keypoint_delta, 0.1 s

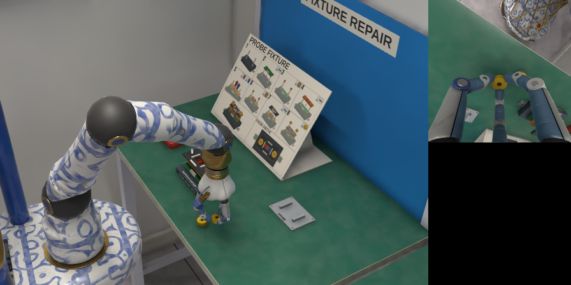R 7 1066 1115, -1 100 0, -50 -1 87, 20, tips 0 -18 146, 15 8 146, -16 10 146. Base. Camera 1131, 0 60 80, 100 0 0

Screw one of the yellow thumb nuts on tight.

R496483545492500512507500486t500515493i481490489m520488488 B500500500
